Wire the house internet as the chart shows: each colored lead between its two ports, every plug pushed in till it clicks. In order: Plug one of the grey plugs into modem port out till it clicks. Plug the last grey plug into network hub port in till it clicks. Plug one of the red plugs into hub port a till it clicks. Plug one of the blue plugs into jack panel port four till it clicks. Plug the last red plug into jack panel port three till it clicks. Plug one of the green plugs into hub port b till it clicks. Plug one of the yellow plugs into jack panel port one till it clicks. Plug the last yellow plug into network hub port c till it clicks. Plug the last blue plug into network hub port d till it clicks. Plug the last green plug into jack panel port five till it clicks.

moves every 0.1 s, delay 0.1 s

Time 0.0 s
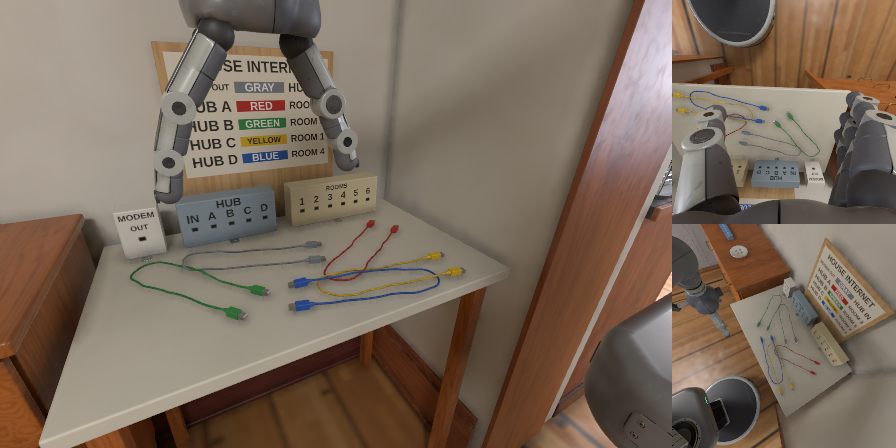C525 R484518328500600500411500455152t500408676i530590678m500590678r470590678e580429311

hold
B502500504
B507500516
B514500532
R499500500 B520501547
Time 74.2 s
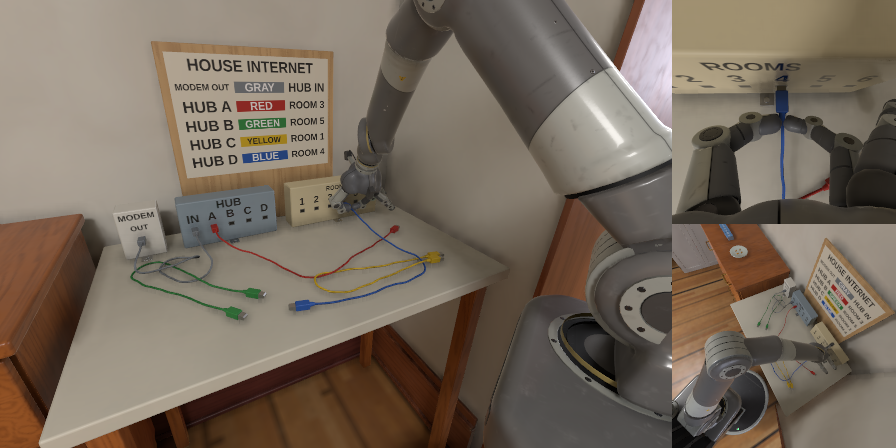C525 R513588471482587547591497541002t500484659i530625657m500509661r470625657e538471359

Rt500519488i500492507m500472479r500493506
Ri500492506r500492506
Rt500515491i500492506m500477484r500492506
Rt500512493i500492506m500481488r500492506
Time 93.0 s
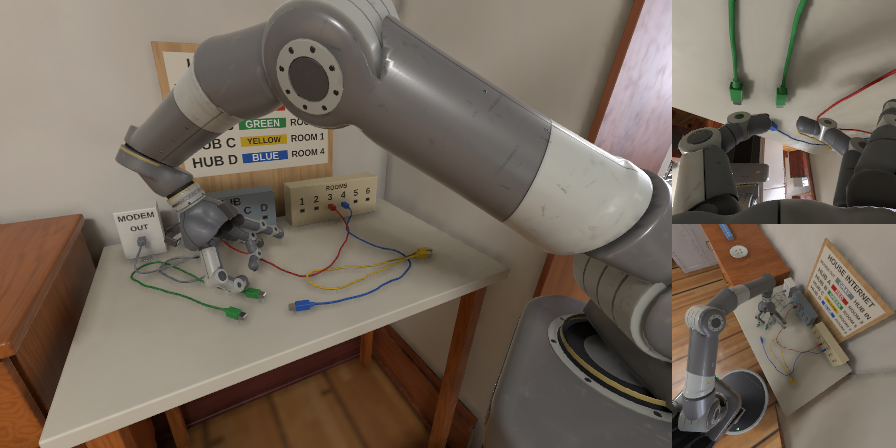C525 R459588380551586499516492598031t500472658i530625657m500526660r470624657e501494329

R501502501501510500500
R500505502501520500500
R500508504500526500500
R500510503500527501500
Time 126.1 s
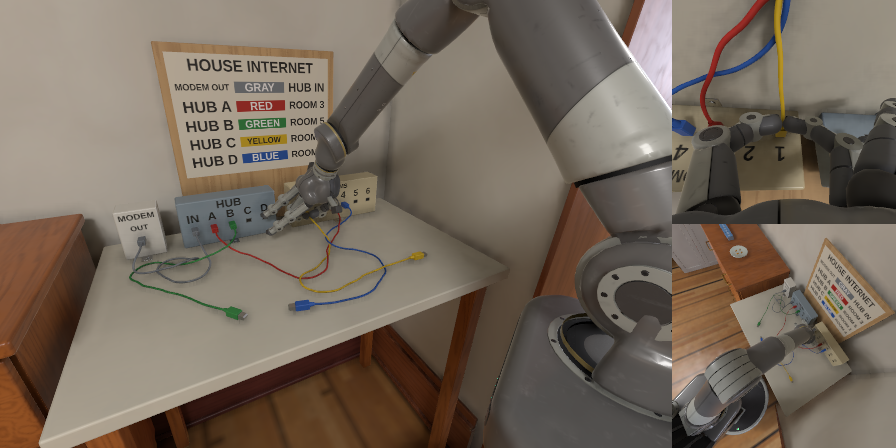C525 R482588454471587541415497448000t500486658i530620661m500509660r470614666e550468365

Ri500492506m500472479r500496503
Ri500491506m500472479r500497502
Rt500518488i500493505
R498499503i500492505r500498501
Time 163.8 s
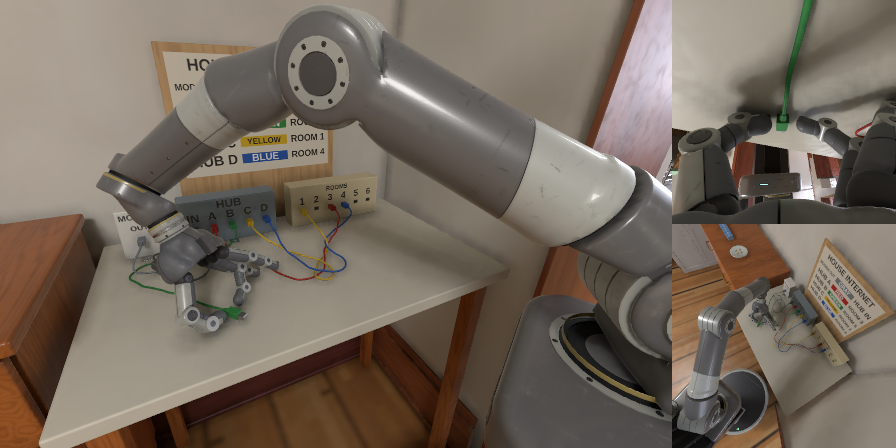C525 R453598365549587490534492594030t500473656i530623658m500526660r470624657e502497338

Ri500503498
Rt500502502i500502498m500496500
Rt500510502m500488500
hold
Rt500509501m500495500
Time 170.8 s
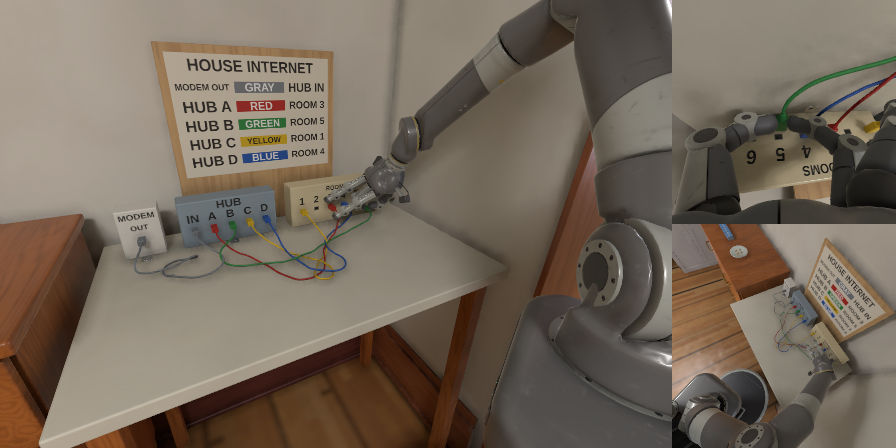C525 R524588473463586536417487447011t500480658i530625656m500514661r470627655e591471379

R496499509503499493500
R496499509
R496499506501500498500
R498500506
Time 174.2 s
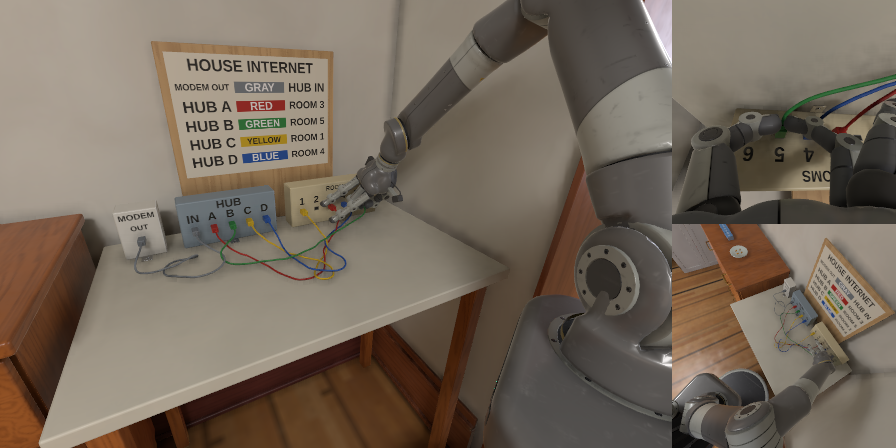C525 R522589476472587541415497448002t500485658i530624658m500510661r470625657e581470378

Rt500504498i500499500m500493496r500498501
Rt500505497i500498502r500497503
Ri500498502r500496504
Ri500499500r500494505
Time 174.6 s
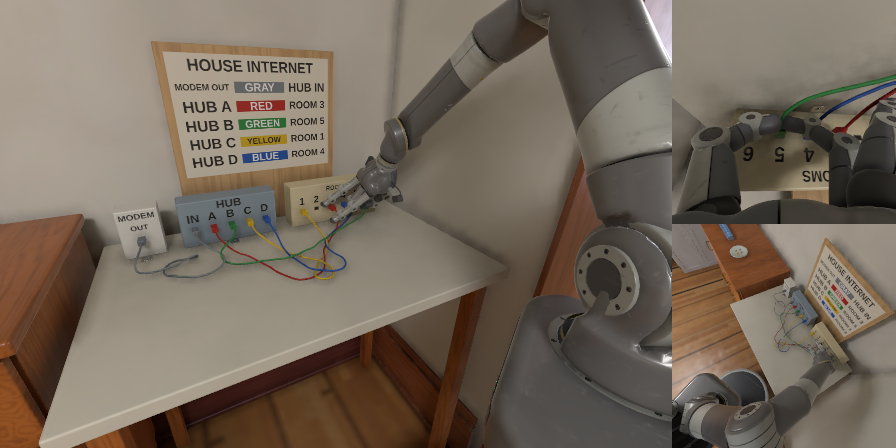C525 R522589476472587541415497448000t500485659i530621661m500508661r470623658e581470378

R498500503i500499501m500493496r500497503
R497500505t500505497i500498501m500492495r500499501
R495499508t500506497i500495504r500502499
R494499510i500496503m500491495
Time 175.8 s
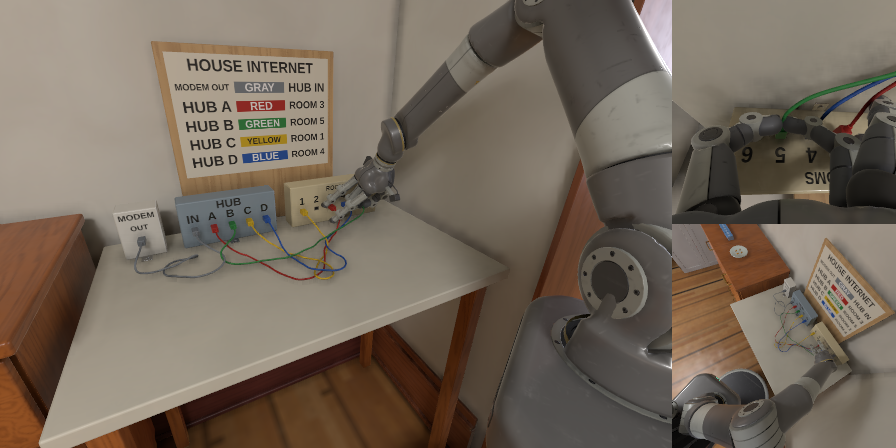C525 R521589478472587541414496449000t500486657i530613667m500508659r470612667e579472380

Rr500498501
R494498510501500500500t500499505i500504497m500497503r500502498
R498497505t500475517i500509493m500520513r500510493
R500497501t500461518i500511491m500546519r500513490
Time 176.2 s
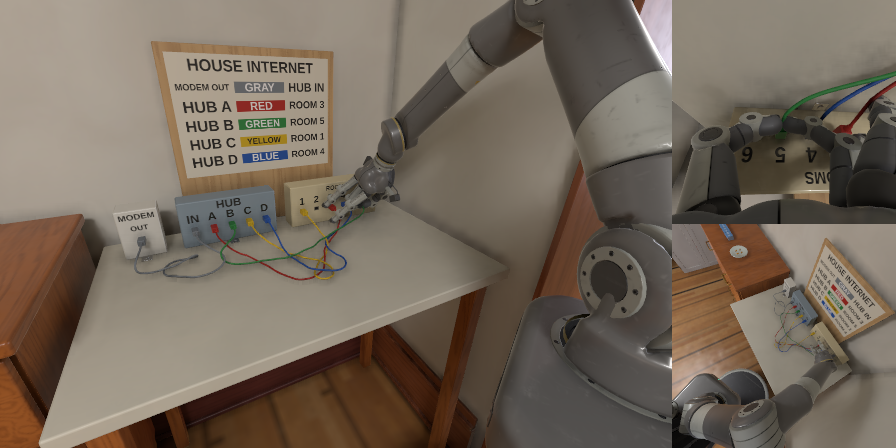C525 R521589478472587541414496449000t500485657i530613666m500509659r470610668e579472380

R501498499t500456515i500509493m500547513r500511491
R501496495t500465506m500548506r500504496
R498491488t500484501m500546501r500505496
R498486483t500496499m500544498
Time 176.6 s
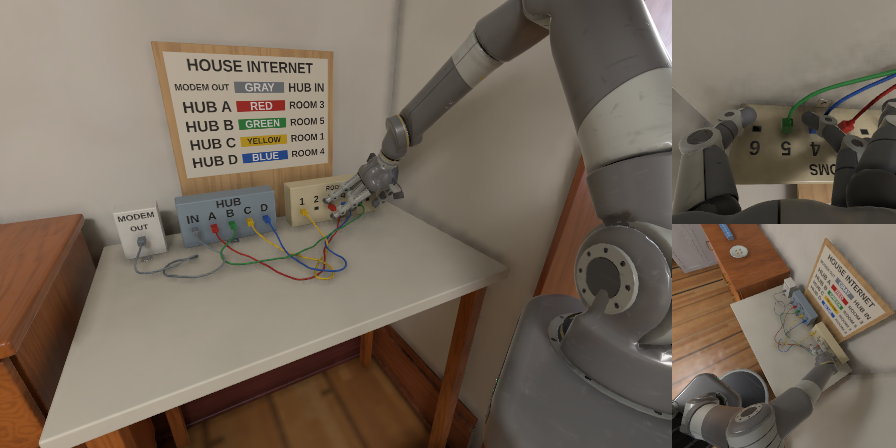C525 R524585477472586542414496449077t500441677i530625657m500541677r470621660e582468376

R500483479t500500499m500542496
R505480467499501499500m500518498r500501499
R510475457m500487502
R511476449500501500500m500479503
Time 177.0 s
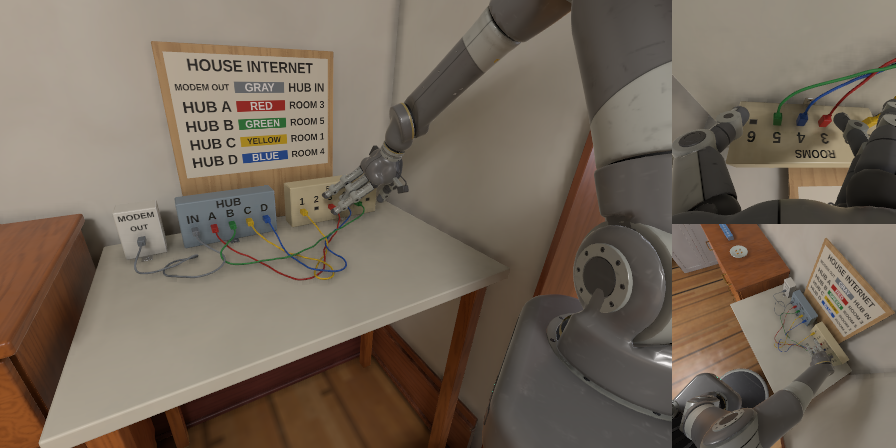C525 R525579467472587541414497449118t500440676i530624657m500581675r470625657e583462367

R510479444500501500500m500483502
R510480442m500491500
R509480443499501500500m500496500
R508481446
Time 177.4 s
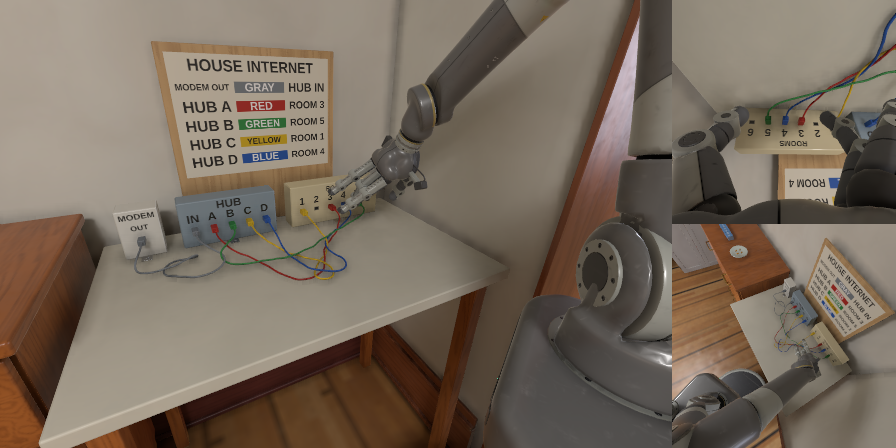C525 R530567441473586543413497451098t500439676i530624657m500560678r470625657e584448336

R507483451499501499500
R506487462e482497447
R505490474
R504494487
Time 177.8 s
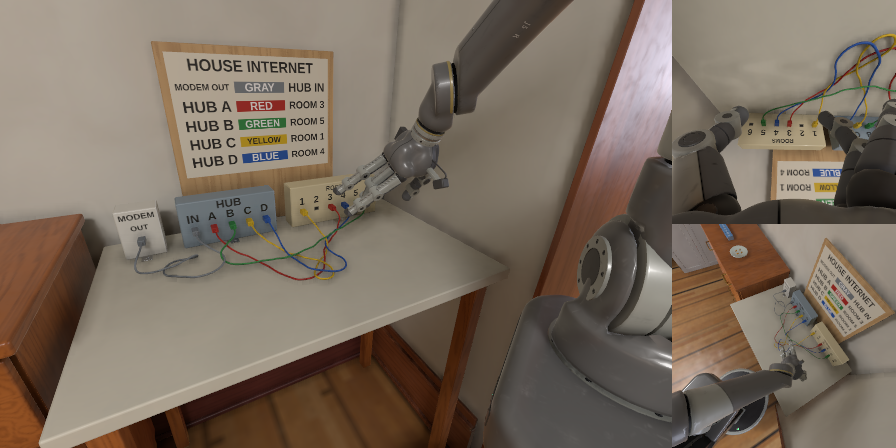C525 R533560422474586544412498452096t500439676i530625657m500559678r470625657e577446312

hold
hold
hold
hold
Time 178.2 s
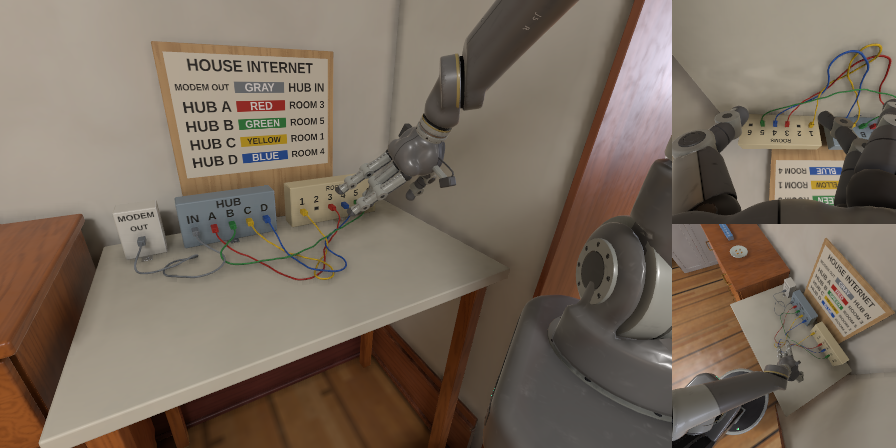C525 R534560420474587543412497452096t500439676i530624657m500559678r470625657e576446310

hold
hold
hold
hold
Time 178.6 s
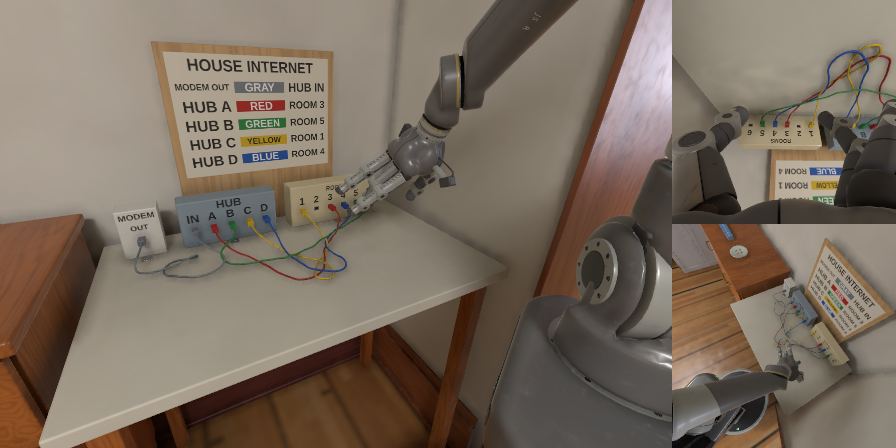C525 R534559420474587543412497452096t500439676i530624657m500559678r470625657e576446311

hold
hold
hold
hold
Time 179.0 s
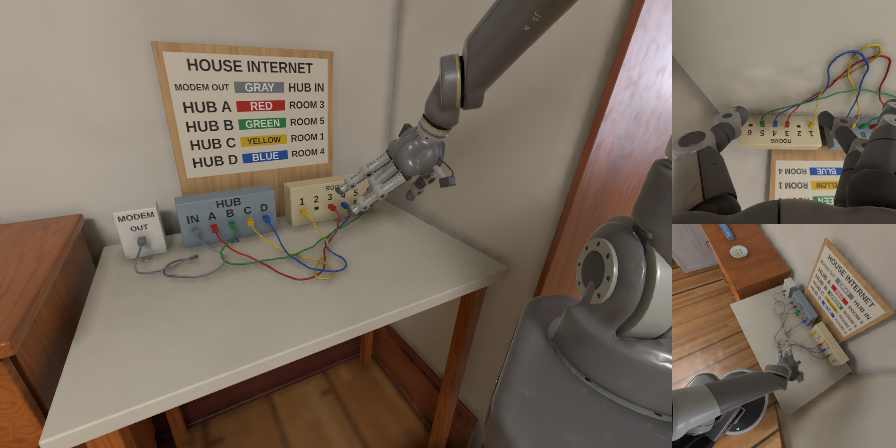C525 R534559420474587543412497452096t500439676i530624657m500559678r470625657e576446311

done
